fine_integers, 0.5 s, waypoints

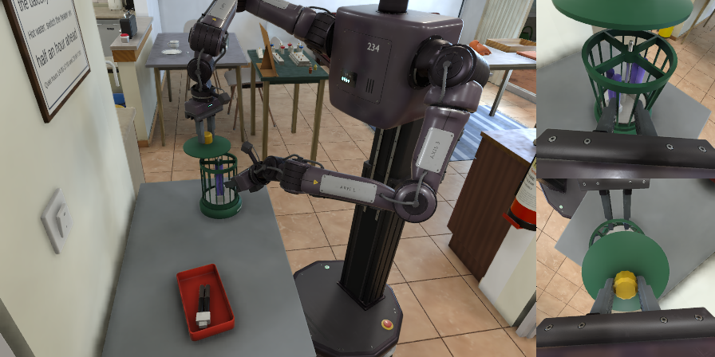R 467 -268 255, 0 -1 -100, 93 36 0, 32. L 428 -188 121, 25 -79 -56, -95 -31 0, 25. Base. Camera 864 635 746, -48 -68 -55, -83 56 3
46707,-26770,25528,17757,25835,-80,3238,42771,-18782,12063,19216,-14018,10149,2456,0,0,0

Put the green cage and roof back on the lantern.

44609,-24033,22699,15580,27221,-12,2234,42766,-18759,11876,19244,-14019,10089,1453,-2,1,1
